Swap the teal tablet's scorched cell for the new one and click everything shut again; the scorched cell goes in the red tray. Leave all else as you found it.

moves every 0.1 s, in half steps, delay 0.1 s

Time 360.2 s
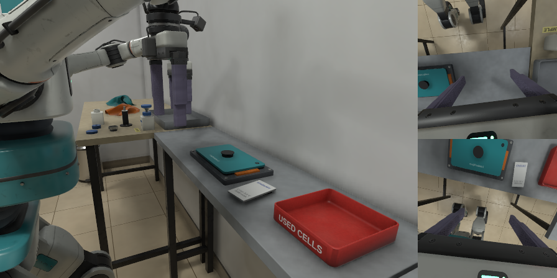C516 R478528387500600500548500412128e491473314 L474540483500600500453500588128e406489511

hold
B505500495
B517500483
B530499472
B534499469
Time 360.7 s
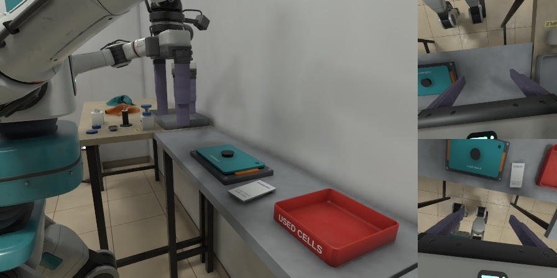C516 R484528386501600500544500410128e494473312 L484540482500600500457500590128e417489513

L503502499 B526499477
B510500490
L496496500
hold
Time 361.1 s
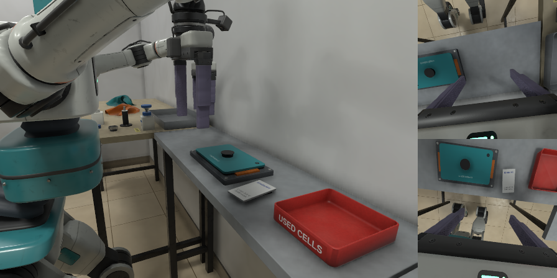C516 R489528385500600500540500408128e497473311 L494540481500600500461500592128e429489514

hold
hold
hold
R512506496500500500495 L503504488500490500496
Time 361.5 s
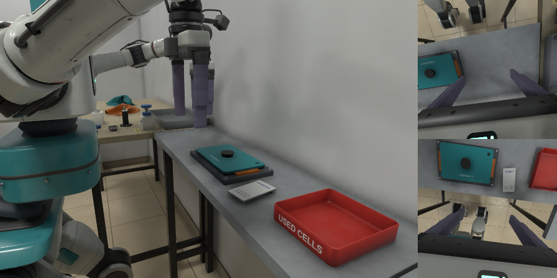C516 R490529385500600500540500408128e497473311 L494540480500600500460500592128e428489514

R532516491500500500481 L511508474500480500490
R556530484 L515510463500472500500
R577542480500500500465 L517512459500464500484
R589548478 L515514457500462500500
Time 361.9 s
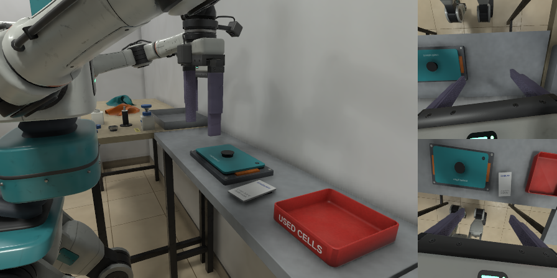C516 R501534382500600500540500408109e497479308 L496542473500600500442500582128e433489511

R594550476500498500469 L516514455500464500477
R597550474e503528488 L518514456500464500500
R597550474499498497486e504522495 L517514457500464500492
R593548477e507522503 L515514457498464499500
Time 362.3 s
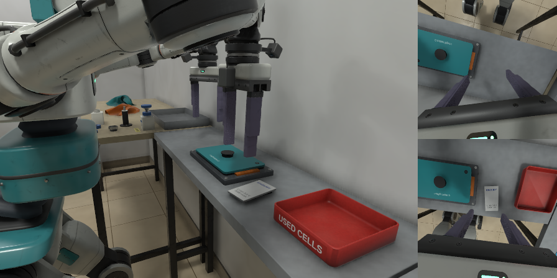C516 R524547376499600500541500409064e499486305 L500545462500600500420500560099e439489505

R586544479501500498495e508516507 L516512455498464499494
R564534485e506512507 L516512455500462500500
R541520491 L515514457500462500494
R519508497 L515514457500464500500
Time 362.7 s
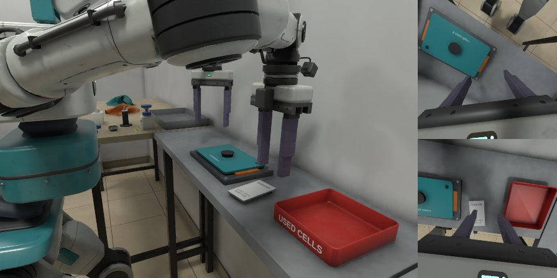C516 R536553373499600500541501409059e500489307 L504548454500600500407500538087e445489499

R506502500 L517512457500464500494
L518512456501464498500
L518514456499464497494
L515514457498464499500
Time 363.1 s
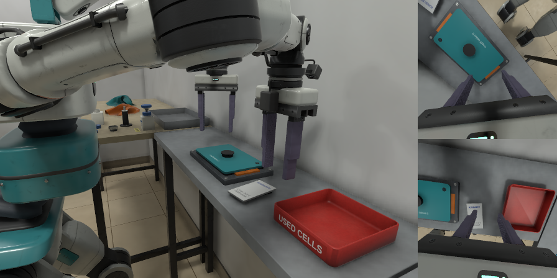C516 R537554373500600500541500409059e500489307 L507551444500600500401500511075e450490492

L515512457500464500493
L516512455500464500500
L518514456500464500494
L517514457501462498500
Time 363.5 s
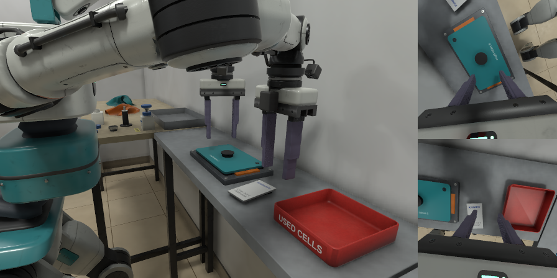C516 R537553373500600500541500409059e500489307 L511554433499600500402499479062e454491483

L515512457501464498496
L513510462498470499500
L512510470498476499500
R500500500 L506506485500486500500
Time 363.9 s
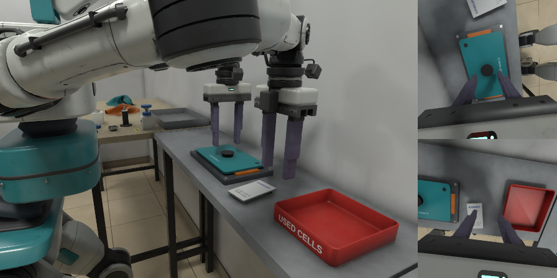C516 R537553373500600500541500409059e500489307 L514556426500600500408500460058e458492476

hold
hold
L500500500
hold
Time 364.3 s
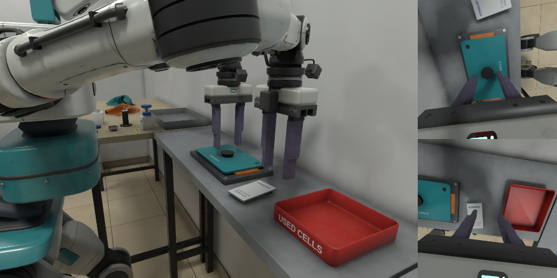C516 R537553373500600500541500409059e500489307 L514556426500600500409500458058e458492475

L501504498500500500497
L501512498
L501520498
L501526498
L501528498499502497500
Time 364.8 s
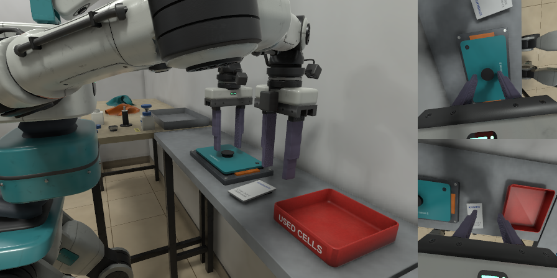C516 R537553373500600500541500409059e500489307 L514560425499600500409500458055e458494475

L501524498499502497493
L500514500500500500500
L500506500
hold
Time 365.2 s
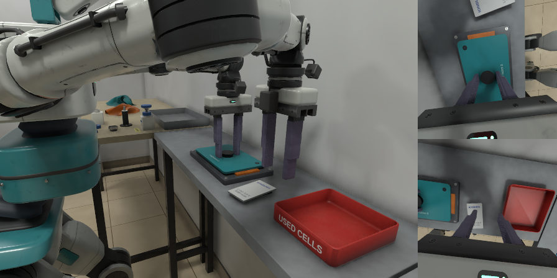C516 R537553373500600500541500409059e500489307 L514564425500600500409500459048e458496475

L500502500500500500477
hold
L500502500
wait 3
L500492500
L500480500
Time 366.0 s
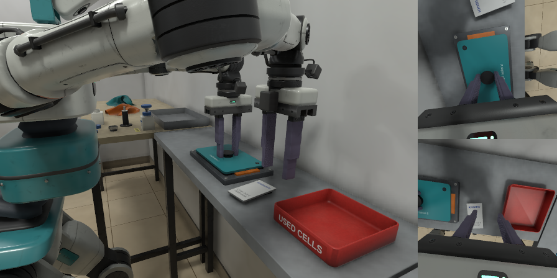C516 R537553373500600500541500409059e500489307 L514564425500600500409500459039e458496475

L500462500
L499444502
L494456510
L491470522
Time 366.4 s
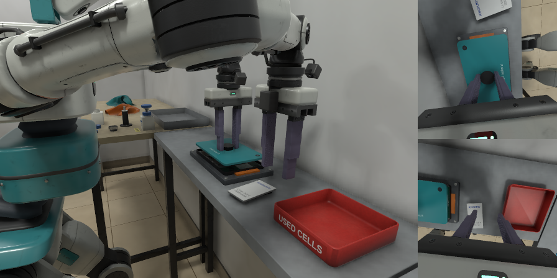C516 R537553373500600500541500409059e500489307 L514556425501600500409500459039e457491476

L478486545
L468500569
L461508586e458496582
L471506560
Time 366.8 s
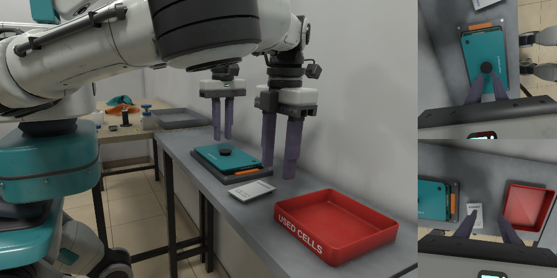C516 R537553373500600500541500409059e500489307 L509554437501600500409501459025e451490490

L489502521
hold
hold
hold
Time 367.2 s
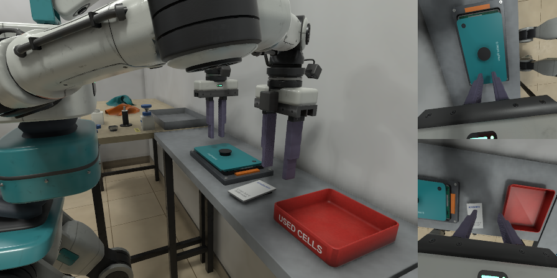C516 R537553373500600500541500409059e500489307 L506554442500600500409500459025e450490492

L505502489500500500507
L513504473500500500526
L521508453
L526510441500500500533
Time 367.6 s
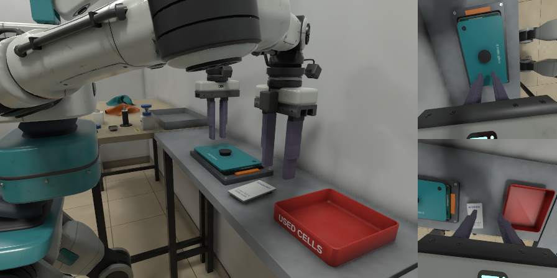C516 R537553373500600500541500409059e500489307 L508555438500600500409500459025e453490487

L523510449
L516506466
L509502484
hold
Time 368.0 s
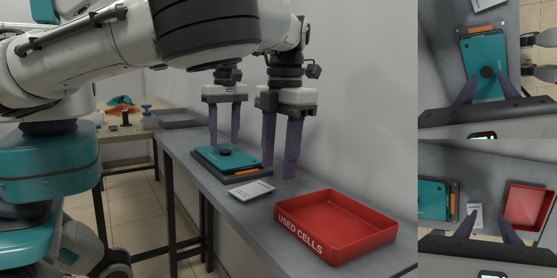C516 R537553373500600500541500409059e500489307 L512557429500600500409500459058e456491479

hold
hold
L500508500500500500497
L500518500500500500493
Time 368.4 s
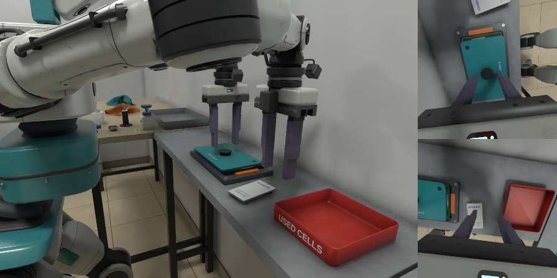C516 R537553373500600500541500409059e500489307 L512557429500600500409500459058e456492479

L502526501
L502528501500498500490
L500524500
L500520500
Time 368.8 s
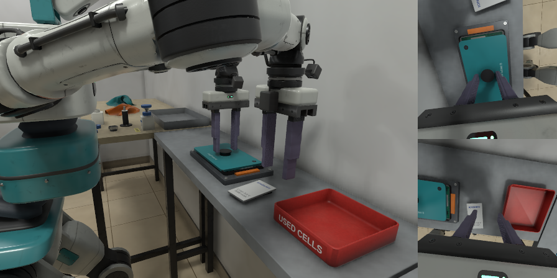C516 R537553373500600500541500409059e500489307 L513563429500600500409500458048e457494479

L500512500
hold
L500502500500500500477
hold
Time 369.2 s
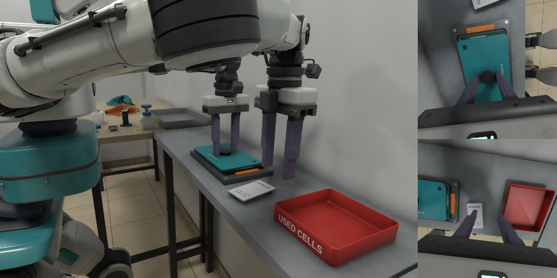C516 R537553373500600500541500409059e500489307 L513564428500600500409500458040e457495479

hold
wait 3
L500494500
L500482500
L500468500
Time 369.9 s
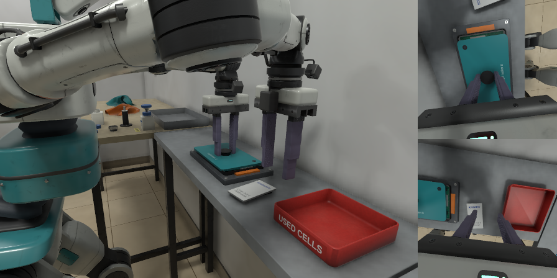C516 R537553373500600500541500409059e500489307 L513562428500600500409500458039e457494479

L499460502
L497460507
L492464519
L481482542
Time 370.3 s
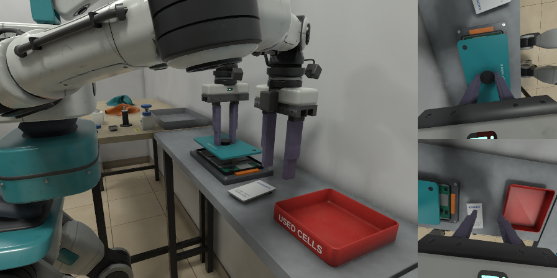C516 R537553373500600500541500409059e500489307 L512554430500600500409500458039e455490480

L470498563
L463506580
L458508589
L455508594
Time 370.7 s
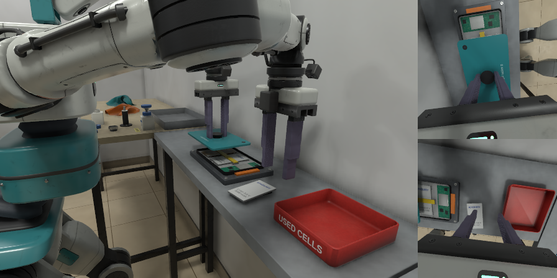C516 R537553373500600500541500409059e500489307 L504554447501600500409501458039e447490496

L455508594
L455508594
L458508593
L461508586e442502548
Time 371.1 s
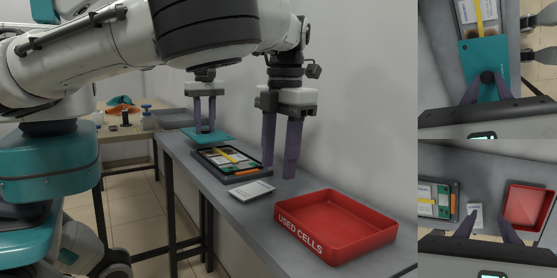C516 R537553373500600500541500409059e500489307 L495556468501600500409500458039e433492512

L465512576
L474522554
L485536533
L494544515
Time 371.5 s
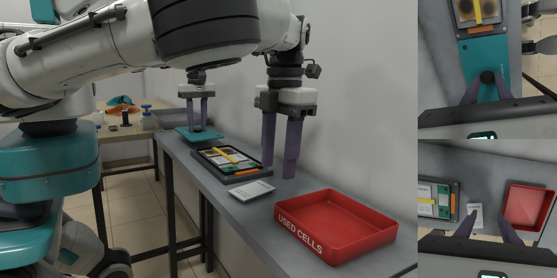C516 R537553373500600500541500409059e500489307 L489561480500600500409500458039e424495518

L498544504
L500534500
L501522498500500500512
L500510500
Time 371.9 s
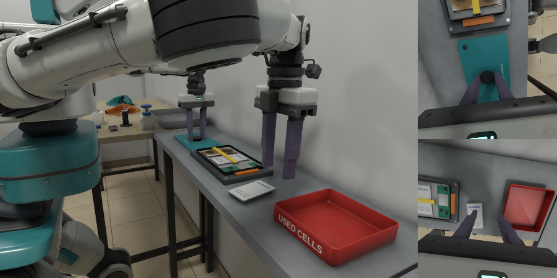C516 R537553373500600500541500409059e500489307 L489569481500600500409500458039e424498519

hold
hold
hold
L500504500
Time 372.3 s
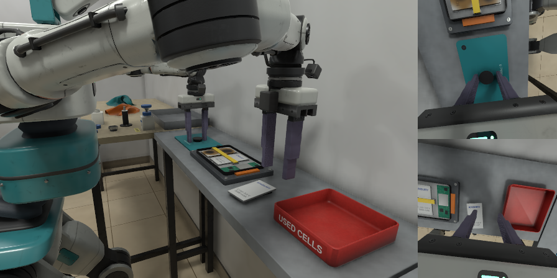C516 R537553373500600500541500409059e500489307 L489569481500600500409500458050e424498519

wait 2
L500488500
L501472498
L505458489
L511454479500500500495
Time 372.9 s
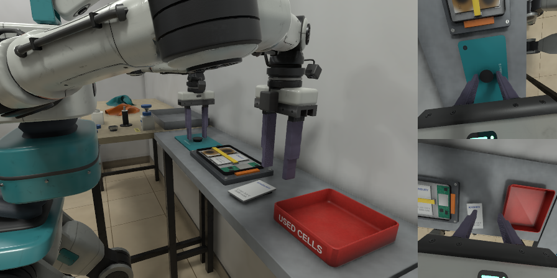C516 R537553373500600500541500409059e500489307 L489562479500600500409500458051e424496518

L522468455
L532484433500500500491
L539494414e564486448
L543494405500500500486
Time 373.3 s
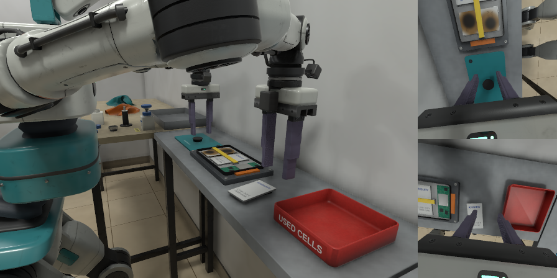C516 R537553373500600500541500409059e500489307 L497559464500600500409500458037e435493510

L546496402
L547498400500500500496
L544498401
L543496405499500497500
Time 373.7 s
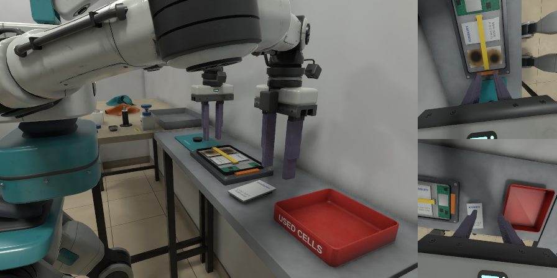C516 R537553373500600500541500409059e500489307 L506558442499600500409499458033e449492493

L537498420
L529504440
L516514466
L508522486500500500497
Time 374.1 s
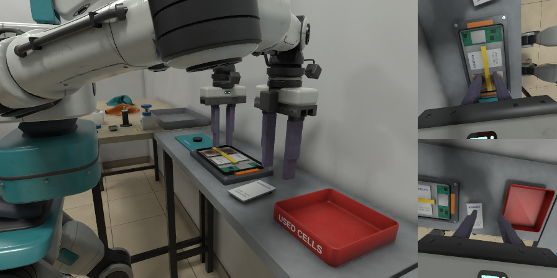C516 R537553373500600500541500409059e500489307 L511559431500600500409500458033e456493481

L503516497
hold
L500500500
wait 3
L500508500501502498497
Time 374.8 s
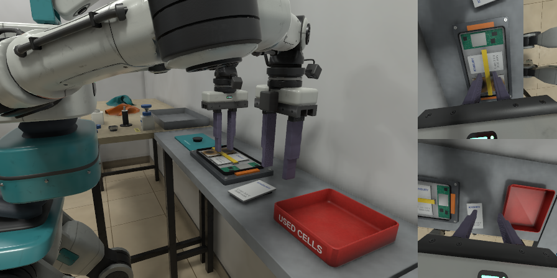C516 R537553373500600500541500409059e500489307 L512561430500600500409500458030e456494480

L500514500499502497495
L500518500
L500516500
L500510500
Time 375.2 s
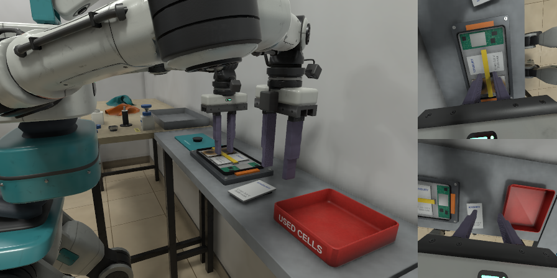C516 R537553373500600500541500409059e500489307 L512564430501600500409500459025e456496481

hold
hold
L500500500500500500476
hold
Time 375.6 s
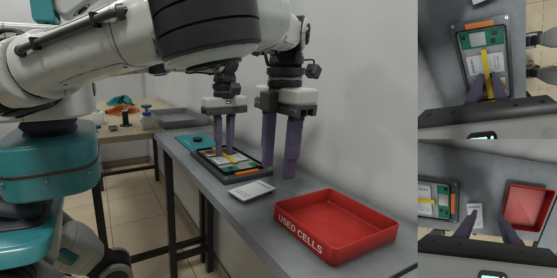C516 R537553373500600500541500409059e500489307 L512565430501600500409500459015e456496481

hold
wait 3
L500492500
L500482500
L499464502
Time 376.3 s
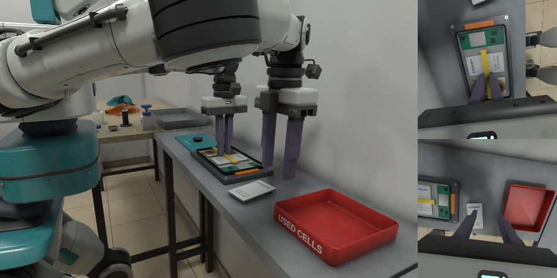C516 R537553373500600500541500409059e500489307 L512563430501600500409501459013e456495481

L498462506
L492470519
R499500502 L483482536
R495500511 L471494560
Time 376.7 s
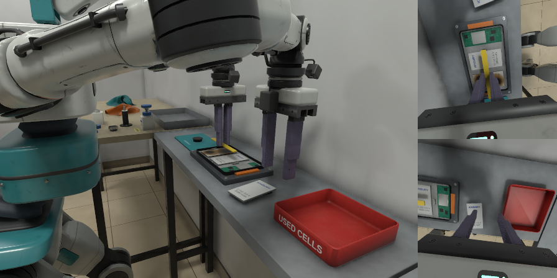C516 R537553373500600500541500409059e500489307 L510557435501600500409501459013e454492485

R491500527 L463500580
R483502552 L459502589
R475504572 L456502592
R472504586 L456504592
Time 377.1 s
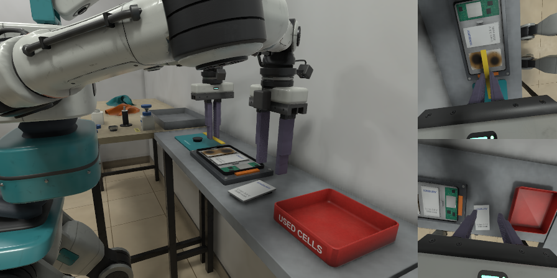C516 R533554383500600500541500409059e503489314 L501557453501600499409501459013e443492502

R469504591 L456502592e438498561
R468504595 L458502593e436498556
R468502595 L458500593e431502554
R468502595 L459502589
